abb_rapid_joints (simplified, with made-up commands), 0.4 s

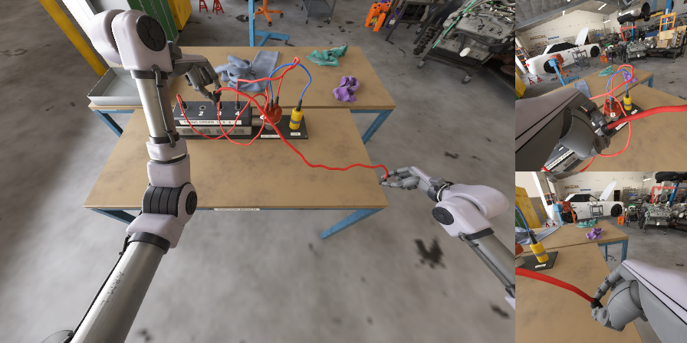R joints -7 70 109 62 -43 65, 521 -470 143, 24 55 -80, 87 -49 -8, 2, tips 14 34 124, 21 57 125, 5 45 63, -12 43 56, -28 40 51. L joints 69 -5 79 26 -108 12, 670 123 388, -6 -39 -92, -96 28 -5, 2, tips 14 -35 123, 22 -59 125, 5 -45 63, -12 -43 56, -28 -40 51. Torso joints 399. Base. Head 0 59. Camera 228 0 697, 51 0 -86, 0 -100 0
T_ROB_R: MoveAbsJ [-7.0,70.0,109.4,61.7,-43.4,64.8], v10, fine, tool0;
T_ROB_R: g_MoveTo 2.3;
T_ROB_R: Set_thumb [13.9,33.8,123.8];
T_ROB_R: Set_index [21.3,57.2,125.4];
T_ROB_R: Set_middle [5.0,44.9,62.5];
T_ROB_R: Set_ring [-11.8,43.2,55.5];
T_ROB_R: Set_little [-27.8,40.2,51.2];
T_ROB_L: MoveAbsJ [68.7,-4.6,79.4,26.3,-108.0,12.2], v10, fine, tool0;
T_ROB_L: g_MoveTo 2.1;
T_ROB_L: Set_thumb [14.4,-35.1,123.3];
T_ROB_L: Set_index [21.6,-59.5,124.6];
T_ROB_L: Set_middle [5.0,-44.9,62.5];
T_ROB_L: Set_ring [-11.8,-42.6,55.6];
T_ROB_L: Set_little [-27.7,-39.9,51.1];
Set_torso [399.5];
Set_base [0.0,0.0,0.0];
Set_head [-0.1,59.1];

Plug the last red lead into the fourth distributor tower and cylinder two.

T_ROB_R: MoveAbsJ [-1.6,73.1,103.0,82.6,-47.3,60.1], v300, fine, tool0;
T_ROB_R: g_MoveTo 0.0;
T_ROB_R: Set_thumb [19.7,55.1,115.7];
T_ROB_R: Set_index [19.3,36.2,115.9];
T_ROB_R: Set_middle [5.0,44.7,63.0];
T_ROB_R: Set_ring [-11.6,43.3,55.5];
T_ROB_R: Set_little [-27.6,40.3,51.2];
T_ROB_L: MoveAbsJ [73.2,-4.1,71.0,40.2,-107.6,21.0], v150, fine, tool0;
T_ROB_L: g_MoveTo 0.0;
T_ROB_L: Set_thumb [19.5,-53.1,116.3];
T_ROB_L: Set_index [19.6,-40.8,116.6];
T_ROB_L: Set_ring [-11.6,-42.6,55.5];
T_ROB_L: Set_little [-27.5,-40.0,51.0];
Set_base [0.1,-0.1,0.0];
